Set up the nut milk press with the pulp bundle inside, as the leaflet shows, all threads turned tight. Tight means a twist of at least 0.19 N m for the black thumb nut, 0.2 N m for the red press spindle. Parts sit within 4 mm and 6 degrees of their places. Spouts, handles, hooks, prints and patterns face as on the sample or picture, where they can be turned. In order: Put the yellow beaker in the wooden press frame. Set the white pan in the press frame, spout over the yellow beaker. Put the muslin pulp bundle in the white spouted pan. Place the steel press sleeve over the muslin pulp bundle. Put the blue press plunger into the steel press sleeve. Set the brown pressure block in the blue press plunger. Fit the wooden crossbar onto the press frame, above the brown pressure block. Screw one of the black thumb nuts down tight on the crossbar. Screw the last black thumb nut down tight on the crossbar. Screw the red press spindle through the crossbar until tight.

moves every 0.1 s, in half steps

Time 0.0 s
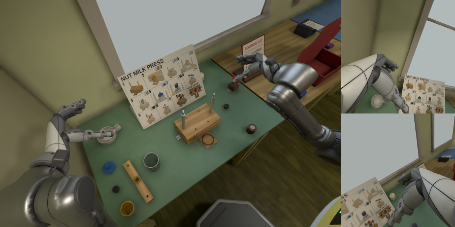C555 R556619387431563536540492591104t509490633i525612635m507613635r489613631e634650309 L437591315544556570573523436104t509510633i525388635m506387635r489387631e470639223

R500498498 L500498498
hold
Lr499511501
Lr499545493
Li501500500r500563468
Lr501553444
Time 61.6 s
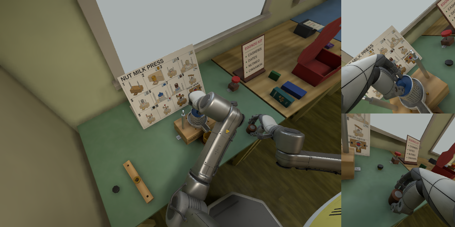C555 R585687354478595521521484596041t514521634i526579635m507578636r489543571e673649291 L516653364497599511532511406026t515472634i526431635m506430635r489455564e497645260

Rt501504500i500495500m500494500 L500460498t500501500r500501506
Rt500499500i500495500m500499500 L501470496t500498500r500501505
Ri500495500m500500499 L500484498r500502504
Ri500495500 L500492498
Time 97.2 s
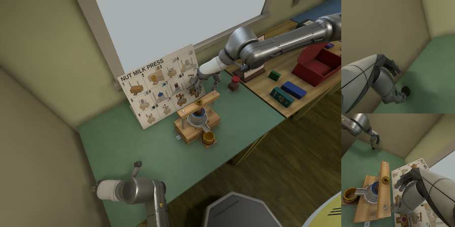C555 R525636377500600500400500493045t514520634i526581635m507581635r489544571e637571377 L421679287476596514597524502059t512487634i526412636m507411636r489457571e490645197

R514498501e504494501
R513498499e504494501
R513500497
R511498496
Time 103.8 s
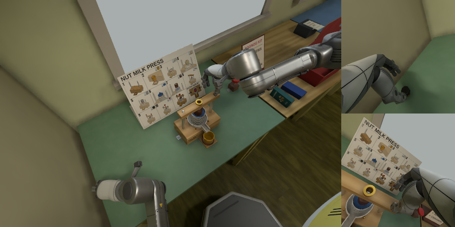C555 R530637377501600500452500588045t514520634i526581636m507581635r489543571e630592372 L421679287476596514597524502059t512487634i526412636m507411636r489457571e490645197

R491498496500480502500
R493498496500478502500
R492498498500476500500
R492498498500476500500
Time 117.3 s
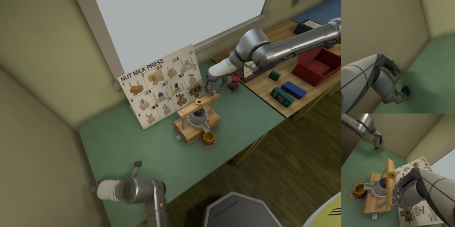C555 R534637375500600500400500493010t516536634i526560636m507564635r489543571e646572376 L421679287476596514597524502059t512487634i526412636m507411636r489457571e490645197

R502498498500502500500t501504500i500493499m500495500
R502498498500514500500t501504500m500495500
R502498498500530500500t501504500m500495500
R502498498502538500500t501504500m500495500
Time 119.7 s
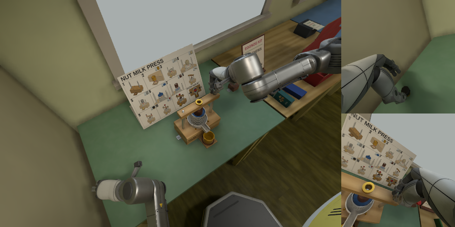C555 R534637375500600500467501594000t518544633i526555635m506553634r489545565e629596370 L421679287476596514597524502059t512487634i526412636m507411636r489457571e490645197

R502496498t498490501i502511502m501513502r500499503
Rt497480501i500521501m501523502r500499505
Rt496479500i500521500m500524500r500499505
Ri499516499
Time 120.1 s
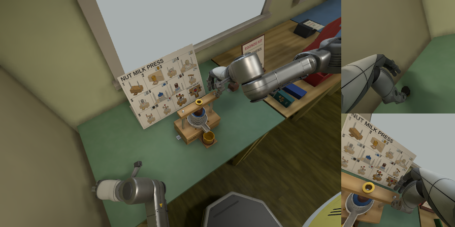C555 R534637375501600500467501594035t514525634i526576636m507576635r489544570e629596370 L421679287476596514597524502059t512487634i526412636m507411636r489457571e490645197

Rt499493500i499508499m499508500r500500502
Rm500503500
hold
hold
hold
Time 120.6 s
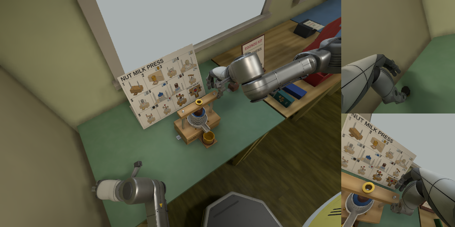C555 R534637375501600500467501594045t514520634i525581636m507581635r489544572e629596370 L421679287476596514597524502059t512487634i526412636m507411636r489457571e490645197

R505480503502494502500t500499500i500501500m500501500e509482508
R510464510505486503500t499496500i500504500m500504500
R521462527507476504500t499493500i500507500m500507500
R529474539507468504500
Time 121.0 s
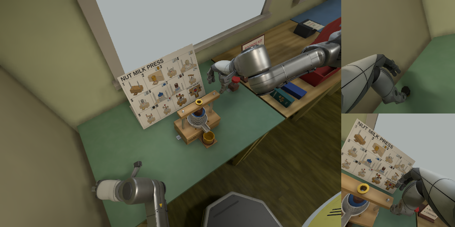C555 R536631379499600503455496589055t513515634i525586636m507587635r489544572e634591372 L421679287476596514597524502059t512487634i526412636m507411636r489457571e490645197

R535482548509466504500i500504500
R536490551511464504500
R536494553511464504500
R536496553511464504500
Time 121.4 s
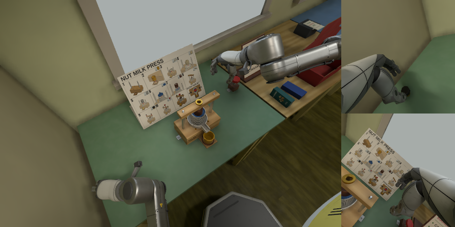C555 R543629390495599510434489574059t512513634i525589636m507588635r489544572e650586373 L421679287476596514597524502059t512487634i526412636m507411636r489457571e490645197

R536498551511466504500e567472492
R534502550512466502500
R534504550512464501500
R534506552512464501500
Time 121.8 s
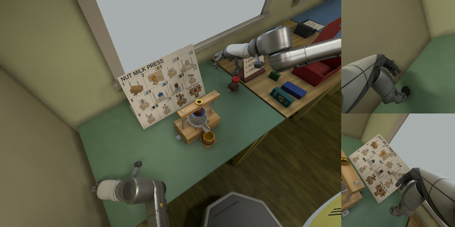C555 R550630401490598517417483553059t512513634i525589636m507588635r489544572e663579371 L421679287476596514597524502059t512487634i526412636m507411636r489457571e490645197

R534510550512466501500
R533516548512468501500
R525524536510472500500
R517526524508478500500
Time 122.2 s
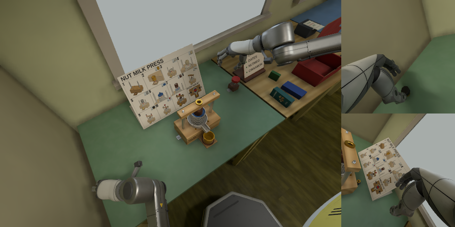C555 R555634411486596522407479531059t512513634i525589636m507588635r489544572e669575369 L422679287476596514597524502059t512487634i526412636m507411636r489457571e490645197

R510520510506488499500
R504510501
hold
hold
hold
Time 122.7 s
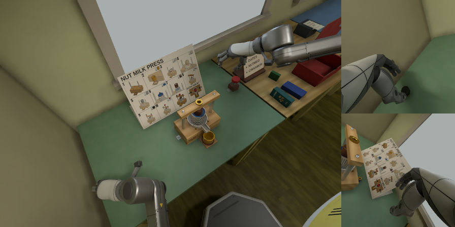C555 R556636412486596524406479528059t512513634i525589636m507588635r489544572e670575369 L422679287476596514597524502059t512487634i526412636m507411636r489457571e490645197

hold
hold
R498498498
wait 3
Rt500499500i500501500
Rt499494501i498507501m499489497
Rt498486501i495516501m498468478
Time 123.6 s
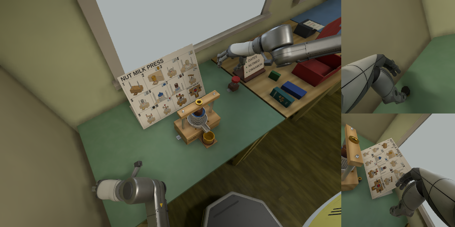C555 R555636412486596524406479528061t512512635i525591636m507586634r489544572e670575369 L422679287476596514597524502059t512487634i526412636m507411636r489457571e490645197

Rt497481499i494519499m499462458
Rt497483498i493515498m501474454
Rm501490470
Rm501499488
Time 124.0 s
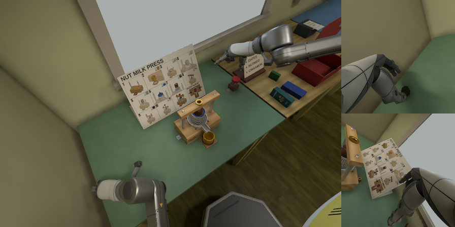C555 R555636412486596524406479528072t509491633i517612635m506547585r489544572e670575369 L421679287476596514597524502059t512487634i526412636m507411636r489457571e490645197

Rm500500495
hold
R498506498496496499500t501506501i500496501
R492520498493492496500t502509501i500493501
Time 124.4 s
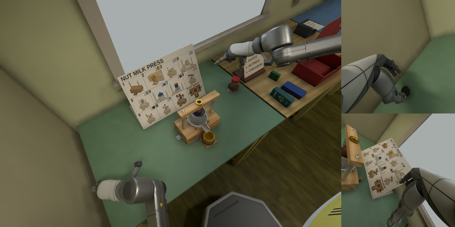C555 R555637411485596523406479527071t509491633i517609635m506547580r489544572e669575370 L422679287476596514597524502059t512487634i526412636m507411636r489457571e490645197

R484534497487486495500t502511500i500491500
R477544495483480494500t502511500i500494499
R473550492481478494500t502510500
R471552494479478493500t502510500i500496499e415452527
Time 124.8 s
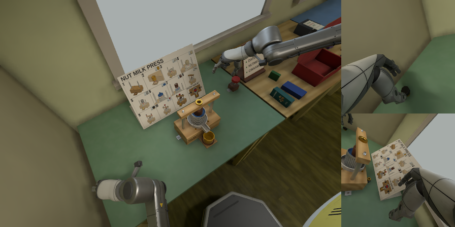C555 R551647410487599510402486517051t511505634i517598636m506547580r489544572e659568374 L422679287476596514597524502059t512487634i526412636m507411636r489457571e490645197

R467550491479478493500t502511500i500493499e410484522
R460550485479476493500t502511500i500490500e414534512
R456552478476472497500t501504500i500489500e422576500
R452552476474472499500t500502500i499494500
